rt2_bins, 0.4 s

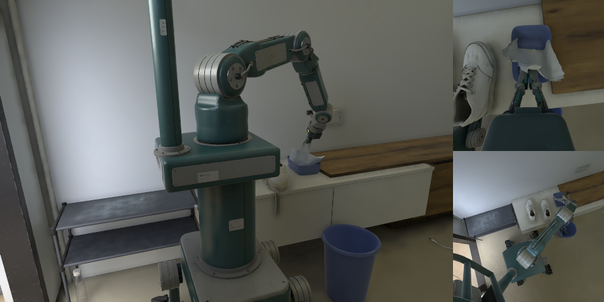R 438 -544 669, 64 -6 -77, -9 -100 1, 0. Base. Camera -796 236 1052, 92 -28 -29, -30 -95 -3

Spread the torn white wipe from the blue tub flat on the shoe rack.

0 144 127 178 128 128 128 255 128 128 128
